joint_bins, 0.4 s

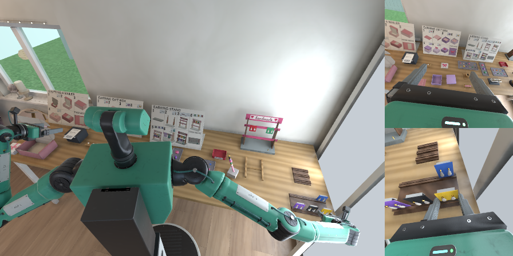R joints 127 125 -133 31 -37 61 -96, 60 -969 31, 73 -20 -65, -27 -96 0, 48. L joints -18 59 80 138 -77 93 7, 335 452 488, 80 -29 -53, -34 -94 0, 110. Torso joints 677. Base. Camera -413 -236 1096, 76 -2 -65, -3 -100 -2

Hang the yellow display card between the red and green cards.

118 129 134 138 129 125 133 104 128 128 128 128 128 128 128 255 128 128 128 128
